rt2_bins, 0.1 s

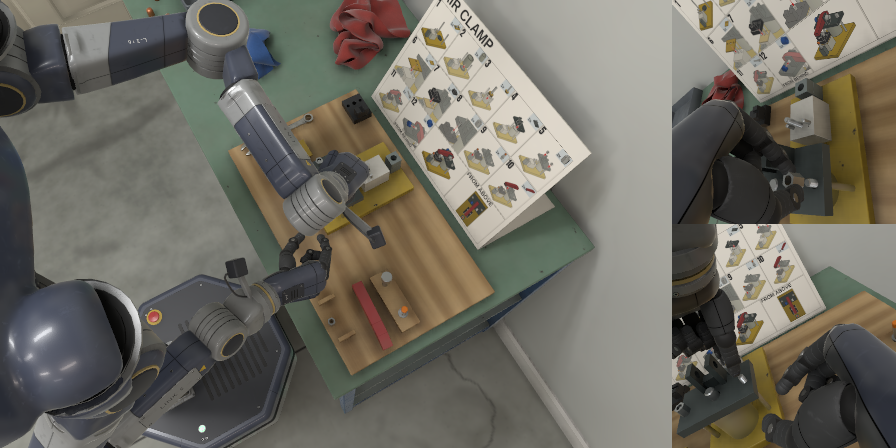R 373 -89 138, 50 73 -47, 83 -57 0, 10, tips 15 29 124, 15 64 125, 6 43 74, -10 40 66, -21 39 59. L 467 -38 139, -9 21 -97, -89 -45 -1, 2, tips 15 -34 124, 16 -57 125, 6 -45 62, -10 -43 56, -22 -42 51. Base. Camera 267 -411 1049, 16 33 -93, 88 -48 -2

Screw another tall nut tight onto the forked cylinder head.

0 128 128 128 128 128 128 229 128 128 128 128 128 128 128 128 128 128 128 128 128 128 128 128 128 125 129 128 128 255 128 128 128 128 128 128 128 128 128 128 128 128 128 128 128 128 128 128
